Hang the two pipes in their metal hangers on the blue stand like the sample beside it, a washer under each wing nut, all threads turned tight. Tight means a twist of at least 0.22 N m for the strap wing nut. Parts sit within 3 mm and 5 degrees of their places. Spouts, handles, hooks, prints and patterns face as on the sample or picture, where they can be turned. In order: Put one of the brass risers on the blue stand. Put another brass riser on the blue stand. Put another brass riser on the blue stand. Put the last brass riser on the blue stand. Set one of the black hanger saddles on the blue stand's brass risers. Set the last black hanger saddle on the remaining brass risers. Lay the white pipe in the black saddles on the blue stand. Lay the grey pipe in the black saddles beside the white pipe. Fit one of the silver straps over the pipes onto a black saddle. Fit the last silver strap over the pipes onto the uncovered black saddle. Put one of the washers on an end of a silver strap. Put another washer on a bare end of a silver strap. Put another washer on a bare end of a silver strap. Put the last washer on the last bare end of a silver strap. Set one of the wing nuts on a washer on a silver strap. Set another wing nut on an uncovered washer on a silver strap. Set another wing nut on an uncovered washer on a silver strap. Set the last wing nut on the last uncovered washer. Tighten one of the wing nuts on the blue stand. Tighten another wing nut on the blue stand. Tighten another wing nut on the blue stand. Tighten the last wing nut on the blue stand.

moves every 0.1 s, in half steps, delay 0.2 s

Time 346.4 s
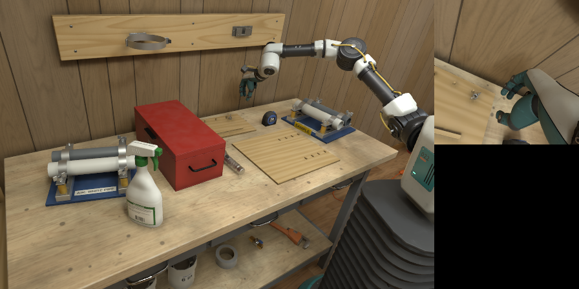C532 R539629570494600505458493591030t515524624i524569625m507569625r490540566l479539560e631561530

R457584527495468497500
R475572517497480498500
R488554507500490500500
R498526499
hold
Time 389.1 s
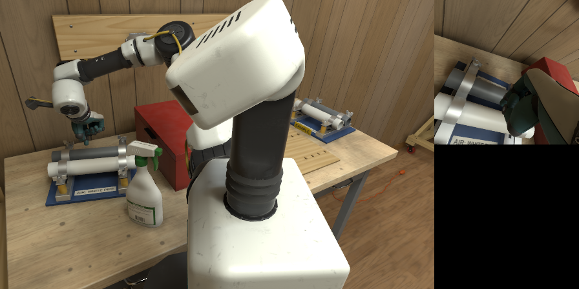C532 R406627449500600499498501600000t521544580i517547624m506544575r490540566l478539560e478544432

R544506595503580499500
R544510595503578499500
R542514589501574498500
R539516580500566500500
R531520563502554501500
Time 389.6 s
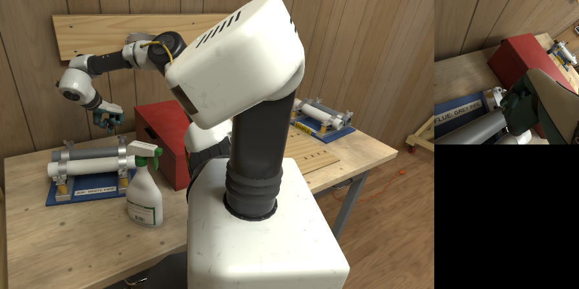C532 R416629472500600500559500581000t521544580i517548624m506544575r490540566l478539560e474550433

R523520541502536501500
R514516523503520499500
R507506507500508500500
hold
R502496497500500500500
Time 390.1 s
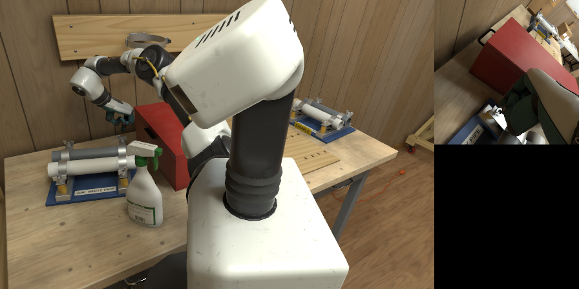C532 R422634484500600500583500556000t521544580i517548624m506544575r490540566l478539560e467558433

R504496498
R504498498
R505508496
R505520496
R507526497
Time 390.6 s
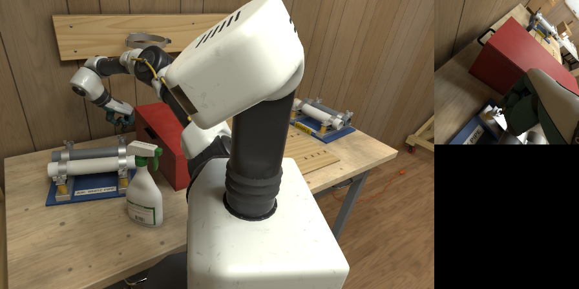C532 R422634484500600500583500555000t521544580i517548624m506544575r490540566l478539560e466559432

R508524495
R519514486
R527506472
R520498458
R501496453i499503501
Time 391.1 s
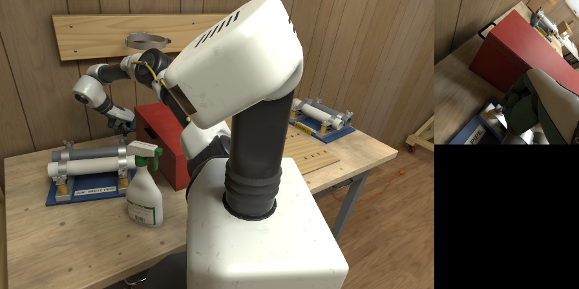C532 R424640483500600500583500555000t521544580i517548624m506544575r490540566l478539560e466560433

R480496461i499503501
R464496474i500502501
R458498499i500499500
R463498521i501495499
R481498540
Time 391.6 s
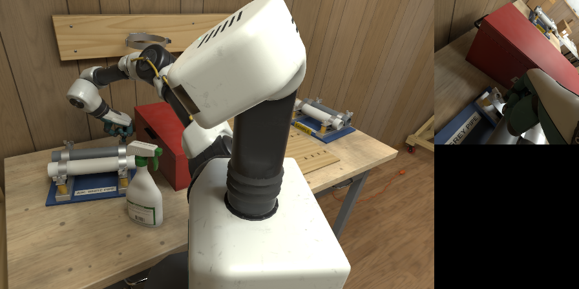C532 R421640475500600500583500555000t521544580i516557627m506544575r490540566l478539560e467558432

R499496554i501493498
R528500542i501494498
R545498522i501496499
R550496492
R541494469i500499500
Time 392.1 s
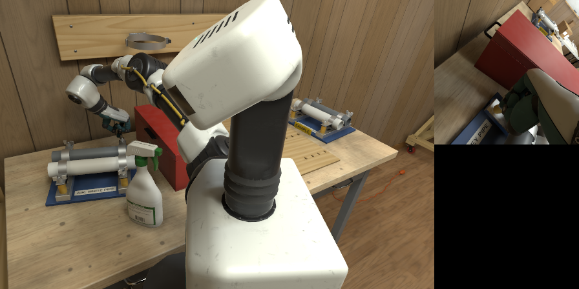C532 R419641484500600500583500555000t521544580i518543623m506544575r490540566l478539560e461562430

R520496454i499503501
R499496447i499500500
R475496458i500501500
R460496477
R456498505
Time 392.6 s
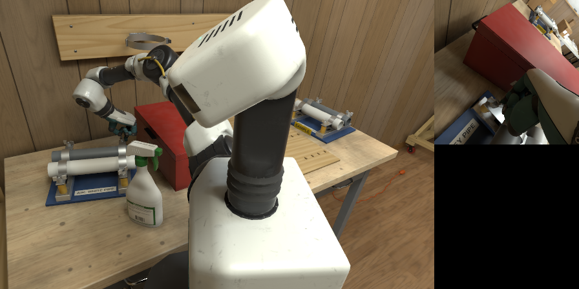C532 R425641477500600500583500555000t521544580i517549625m506544575r490540566l478539560e470559435

R464498527i500501500
R487498539i500501500
R511498543i500501500
R534496532
R548496514i499505502
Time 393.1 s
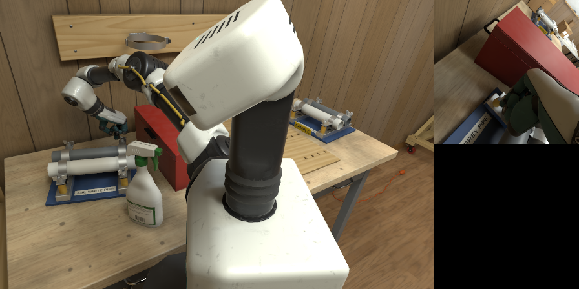C532 R417641480501600500583500555000t521543580i518545623m506544575r490540566l478539560e460561429

R547496485
R539496466
R517496451i499504501
R494496451i499502501
R472496463
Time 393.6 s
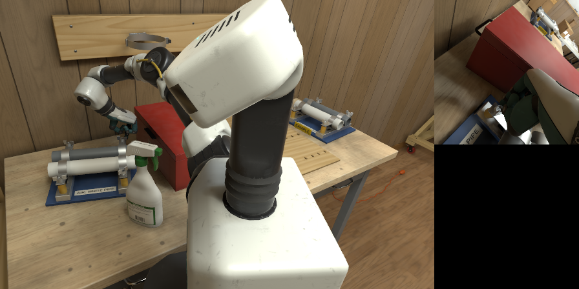C532 R425641481500600500583500555000t521544580i517548625m506544575r490540566l478539560e469560434

R457496482
R459498509i500499500
R467498529i500495498
R491498544i501494498
R515498547
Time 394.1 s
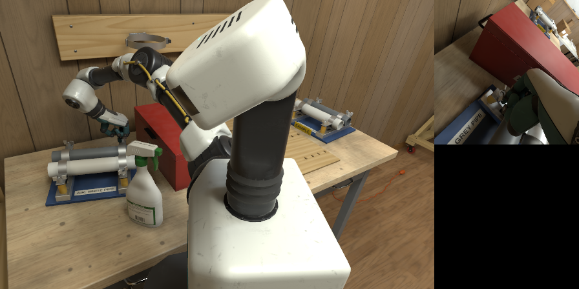C532 R418641476501600499584500555000t521544580i516552626m506544575r490540566l478539560e463559430

R537498531i499501500
R550496508i499501501
R546496480
R534496462i499503501
R511496450i498507503
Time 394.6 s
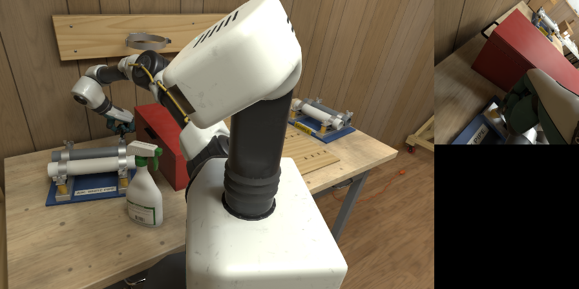C532 R423641484500600500583500555000t521543580i518542622m506544575r490540566l478539560e465561432

R488498449
R467496467
R457498489
R460496515
R472496532i500497499
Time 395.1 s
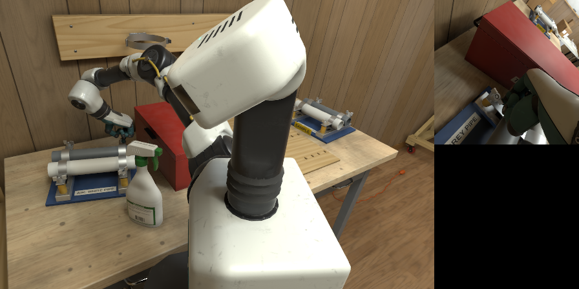C532 R422641475500600500583500555000t521544580i517551626m506544575r490540566l478539560e467558433

R495496544
R521496542
R540496523i499502501
R548494503i499502501
R541494484i499503501
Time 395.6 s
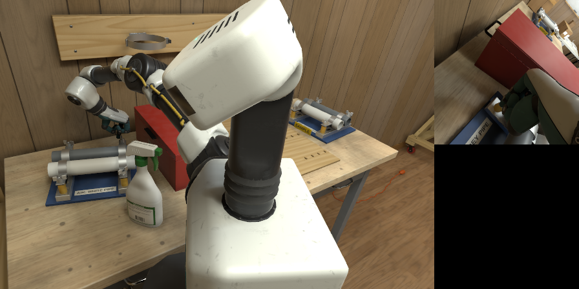C532 R419641483500600500583500555000t521544580i518545624m506544575r490540566l478539560e460562430

R531494475i499505502
R515496469
R504496467i499505501
R494496468
R490496472
